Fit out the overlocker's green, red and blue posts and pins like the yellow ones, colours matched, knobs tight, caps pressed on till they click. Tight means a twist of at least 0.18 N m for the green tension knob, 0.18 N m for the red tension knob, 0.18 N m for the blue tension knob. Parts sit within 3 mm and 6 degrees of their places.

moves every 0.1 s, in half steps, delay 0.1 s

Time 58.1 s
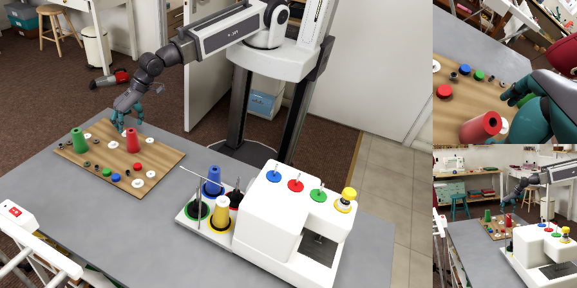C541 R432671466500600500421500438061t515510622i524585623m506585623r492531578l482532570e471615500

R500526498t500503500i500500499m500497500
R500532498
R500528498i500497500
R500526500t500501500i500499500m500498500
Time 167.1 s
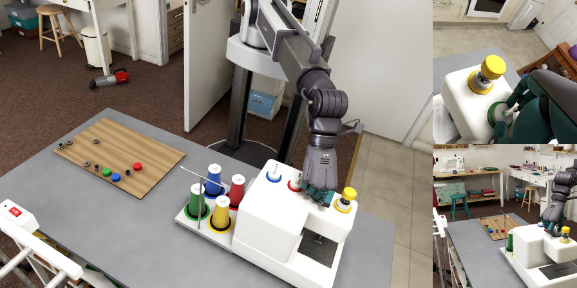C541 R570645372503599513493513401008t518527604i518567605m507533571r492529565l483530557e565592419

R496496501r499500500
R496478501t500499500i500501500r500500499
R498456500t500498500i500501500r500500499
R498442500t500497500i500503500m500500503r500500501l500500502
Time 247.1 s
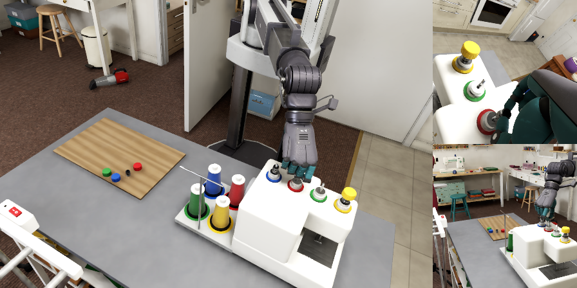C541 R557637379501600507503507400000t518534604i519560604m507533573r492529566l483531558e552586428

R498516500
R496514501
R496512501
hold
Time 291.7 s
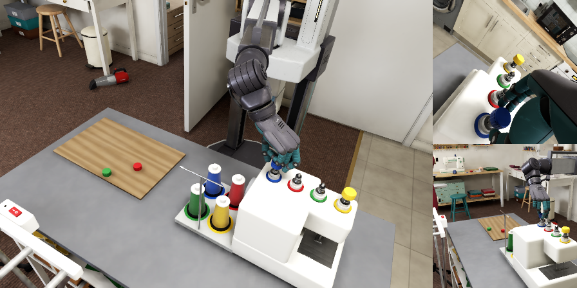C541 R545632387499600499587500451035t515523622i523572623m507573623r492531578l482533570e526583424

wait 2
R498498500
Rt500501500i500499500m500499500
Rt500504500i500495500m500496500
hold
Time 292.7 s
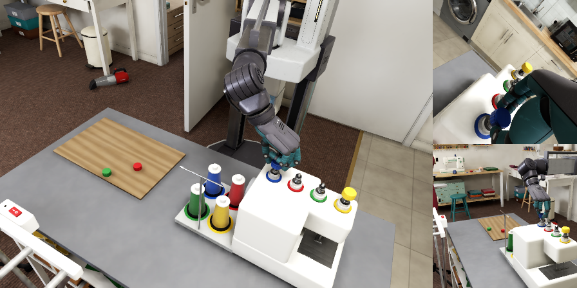C541 R545632387500600500592500461025t515527622i524566623m507567623r492531578l482533570e523583419

Rt500501500i500499500m499500500
Rt501506498i499495499m500499499r500500499
Rt501511497i499492498m500497498r500499496l501499497
R496500501500504500500t501511497m500495498
R498500500500526500500i499492499r500499496l502499496
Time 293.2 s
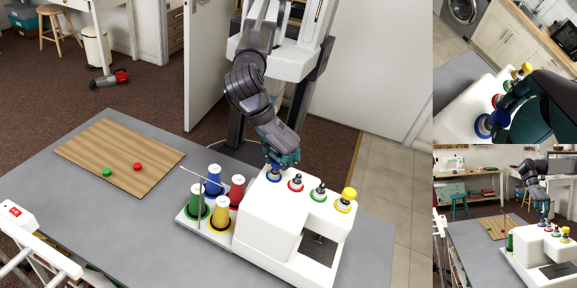C541 R545632387500600500592500460023t515528622i524566623m507566622r492531576l482532568e524583419

R498498500500552500500r500499496l502499496
R498498500500580498500t502510497r500499496
R496500499500598498500t503512497i499491498r500499496l501499496
R496500499500606500500i499492498r500499496l501499496
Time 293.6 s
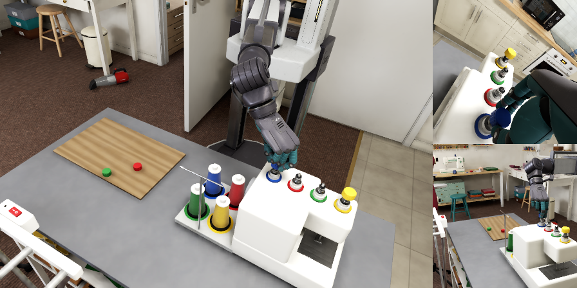C541 R545632387500600500567500425022t514528622i524565623m506565622r492530572l484531564e527584427

R498498500500608500500r500499496
R498498500498608500500r500499496l500500497
R498498498498608500500i498491498r500499496
R498498498498608500500
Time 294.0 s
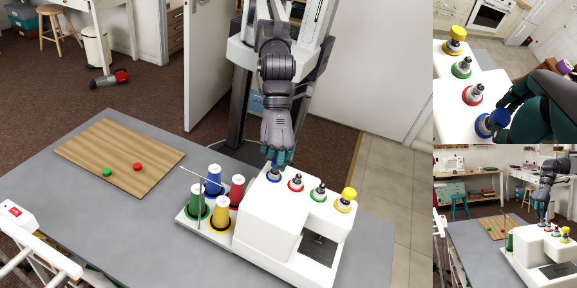C541 R545633387501600501485501401022t515528622i525565623m506565622r492528568l483530559e546584440

R498500498500610500500r500500496l500501498
R498500498500610502500
R496500499502610502500
R496500499502610502500
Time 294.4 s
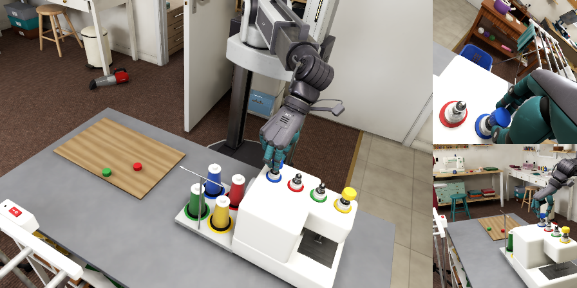C541 R545632387501600500419501442022t514528622i524565623m506565622r492528565l483531557e563584431

R496500499502608500500
R496500499502608500500
R496500499502606500500
R496500499504592501500t504513496m500498500r499501498
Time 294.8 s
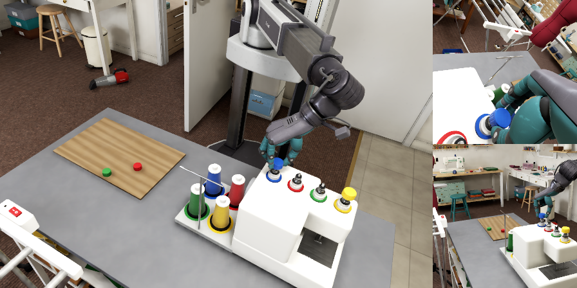C541 R545632387501600498401501516022t514528622i524564623m506564622r492528564l483531557e570583412

R496500499504572499500
R496500499502542500500
R496500501502516500500
Rt506513496m500497499r500500499
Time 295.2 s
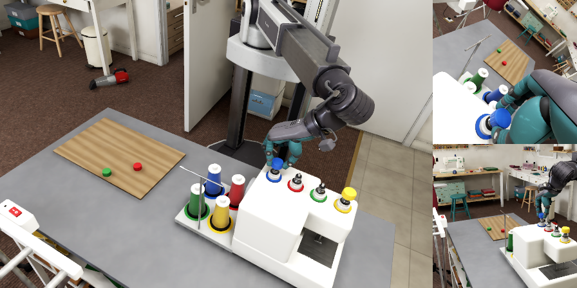C541 R545632387500600499412500548022t514528622i524564623m506565622r492529564l483531556e569583403

hold
R496500499t504510497i499494499m500498499
Rt501503499i500498500m500499500
R496500499502494500500t499500500i500501500m500501500r499500500
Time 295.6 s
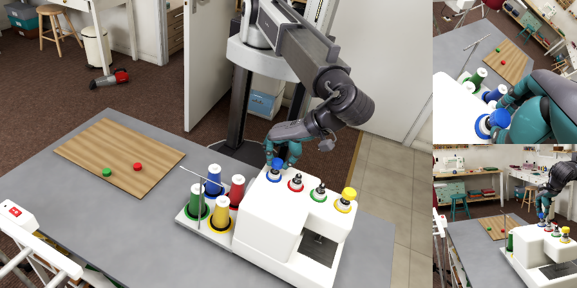C541 R545632387500600499412500548023t515527622i524565623m506564622r492529564l483531556e569583402

R496500499502472500500t499500500r499500500
R496500499500446500500t500499500i500501500m500502500r500500499
R498500498500420500500i500501500r500500499
R498500500500402500500t500498500i500504500m500503500
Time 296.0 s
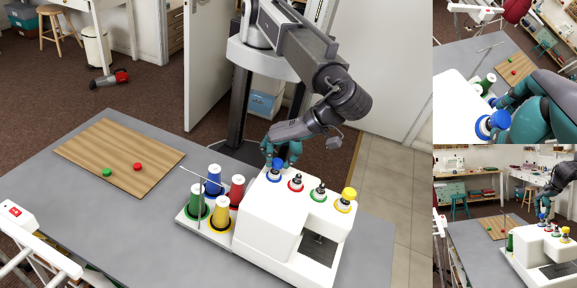C541 R545632387500600500401500514026t514525622i524566623m506566622r492529564l483531556e570583411

R498500500500392500500t500496499i500508500m500506500r500500503l500499504
R498498500498390500500i500506499l500500505
R500498500498392500500r500501509l500501509
R500500502498392500500t501501501i499501500l500501506
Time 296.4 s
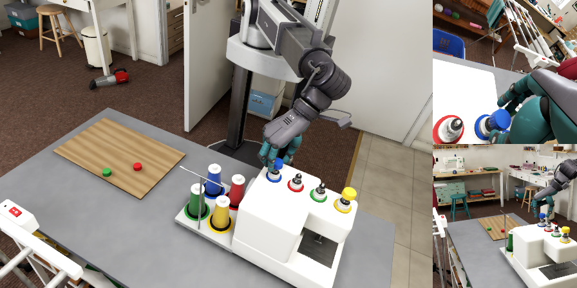C541 R545632387500600501420501440036t514521621i524572623m506572622r492529569l482531561e563583431

R498500500498390500500l500500506
R496498501498390500500r499501503l500500505
R496498501498392498500t500501500r499501503
R498498500498392498500r500501503
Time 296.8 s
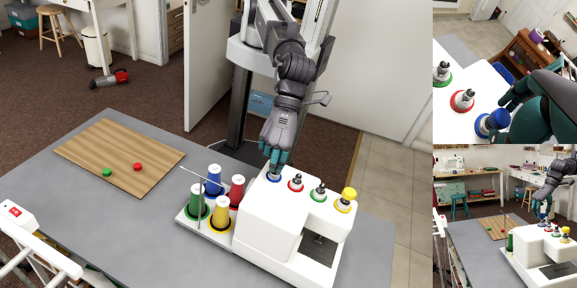C541 R545633387500600501486501401035t515522622i523573623m506572622r491530576l482531568e547584439

R498498498498392498500r500501502l500501502
R498500498500390498500
R498500498500390498500l500501502
R498498498500394498500
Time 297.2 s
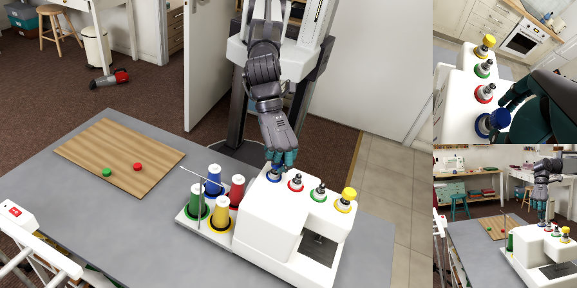C541 R545633387499600500552501415035t515523622i523573623m506572622r491531578l482532570e534584435

R498498500500408498500
R498500500502428498500
R498500500502458498500
R498498500502484498500
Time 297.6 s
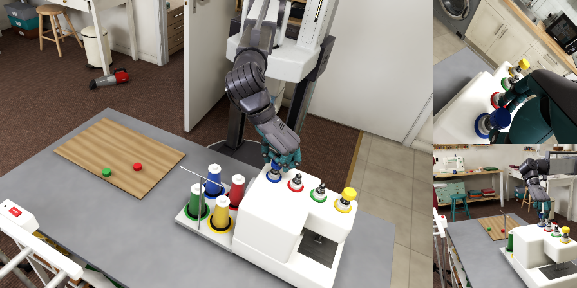C541 R545633387500600499592500460035t515523622i523573623m506572622r491531578l482532570e524584419

hold
hold
Rt500502500i500496500
Rt500506500i500493500m500496501
Ri500493500
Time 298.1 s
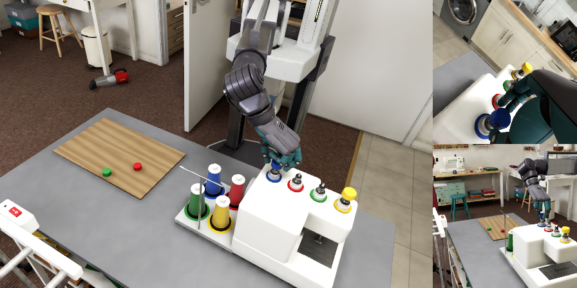C541 R546632387500600500592500461033t515524622i523571623m506572622r491531578l482532570e523584419

Rt500505499i500493499m500496500
Rt500500499m500494500
Ri500498500m500494500
Rm500495500
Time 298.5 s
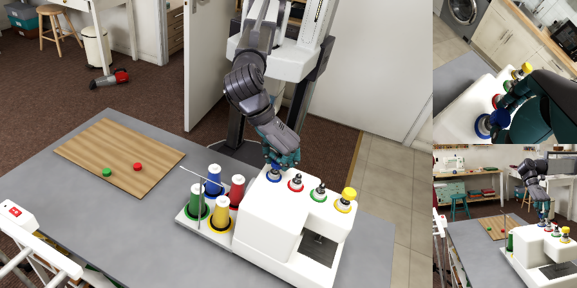C541 R546632387500600500592500461025t515526622i524566623m506566623r491531578l482532570e523584419

Rt500504499m500499499
R496500501t501509498i499495499m500498498r500499497l501500498
Rt501510498m500497498r500499496l502499496
R496500501500504500500i499494498m500495498r500499496
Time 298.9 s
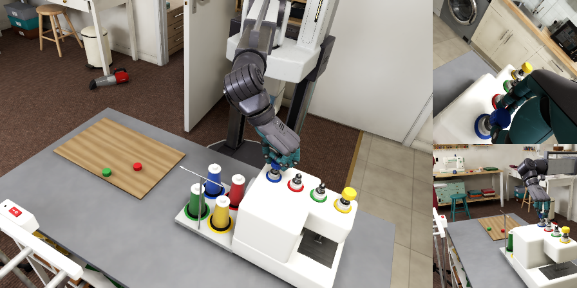C541 R546632387500600500592500461023t515528621i524566623m506566623r491531577l482532569e523584419

R496500501500526500500r500499496l502499496
R498500500500552500500r500499496l502499496
R498498500500580500500i499493499r500499496l501499496
R498498500500598500500t502509498i499493499m500494498r500499496l501499496
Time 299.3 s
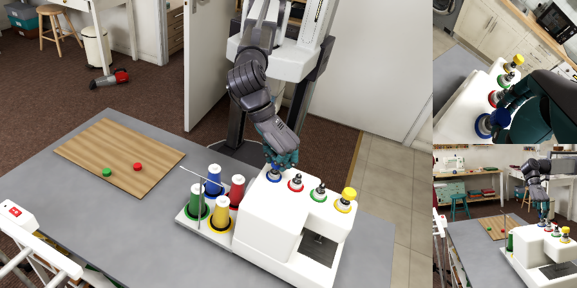C541 R545633387500600500579500439022t514528621i524566623m506565623r492530573l484530564e525584423

R498498500498606500500t502511497i499492499r500499496
R496498499498608500500r500499496l501500498
R498498500498608498500r500499496l500501498
R498498500498610500500m499494498r500499496
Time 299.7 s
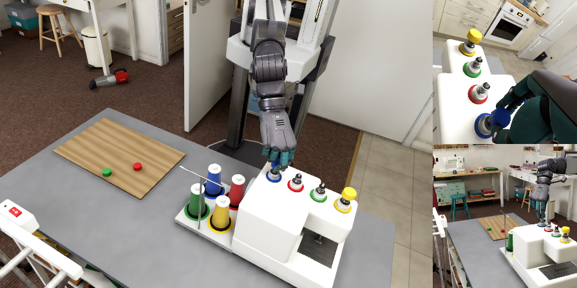C541 R545633387501600501505501400022t515528622i524565623m507565623r492528568l484530559e542584439

R498500498500610500500
R498500498500608500500r500500497l500501499
R498500498500608502500
R498500498500610502500
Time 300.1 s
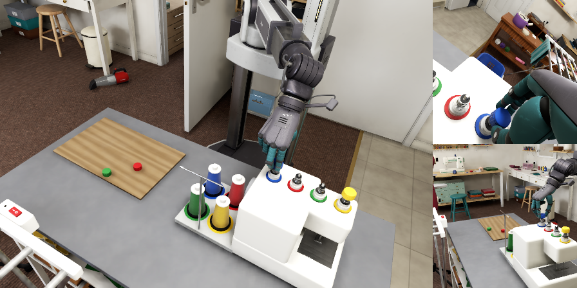C541 R545633387501600500440501420021t514528622i524565623m506564622r492528566l483531557e555584437

R496500499500610502500
R496500499502610500500t503512497m500496499r500501498
R496500499502610500500
R496500499504606499500
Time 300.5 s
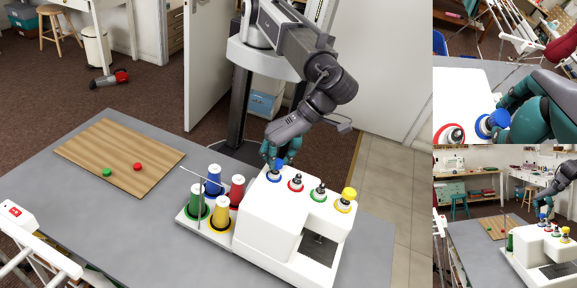C541 R545633387501600498400501497022t514527622i524564623m506563623r492529565l483531557e569583417

R498500498504592499500
R496500499504572499500
R496500501502540500500t505513496l501500500
R496500499502514500500
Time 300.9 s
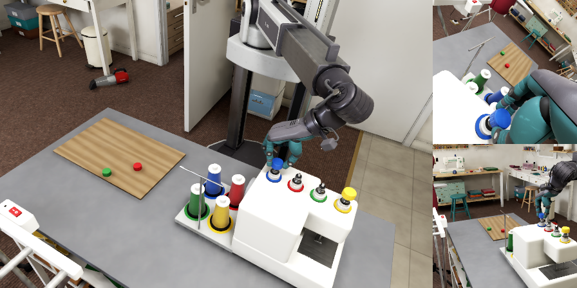C541 R545632387500600499411500547022t513527622i524564623m506564623r492529564l483531557e569583403

hold
hold
Rt502507498i499497499m500498499
R496500499500494500500t500500501i501500500m500501500r500500501
R496500499500472500500t500499500i500501500r500500501
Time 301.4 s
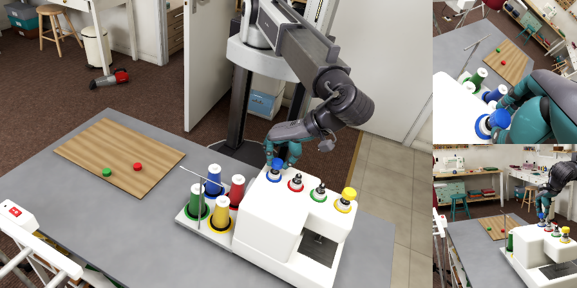C541 R545632387500600499412500547022t514527622i524564623m506564623r492529564l483531556e569583403

R498500498502446500500m500501500r500500499
R498500500502420500500t500500499i500501500m500501500r500500499
R498500500500402500500t500499500i500502500m500501500
R498500500498394500500t500496500i500505500m500505500r500500501l500500501
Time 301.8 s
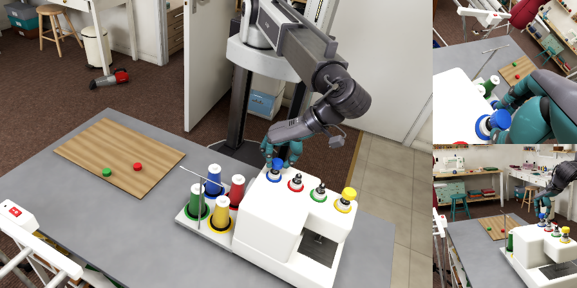C541 R545633387500600500400500505026t514524622i524566623m506566623r493529565l483531557e569583417

R498500500498392500500t501495500i500507500m500507500r499500503l499500505
R500498500498390500500t501497500r499501509
R500498500498390500500t501500500l499501509
R498500500498392500500t500502500r500501506
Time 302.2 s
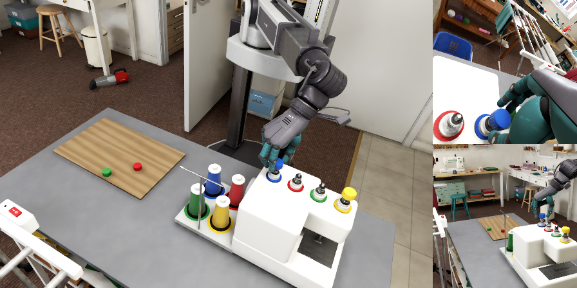C541 R545633387500600501427501432037t515520622i524572623m506572623r492529571l482531561e559584434

R498500500498392498500t500502500r500502505l500501507
R496498501498392498500m501500500r500501503l500501502
R496498501498392498500r499501502l500501502
R498498498498392498500r499500501l500500503
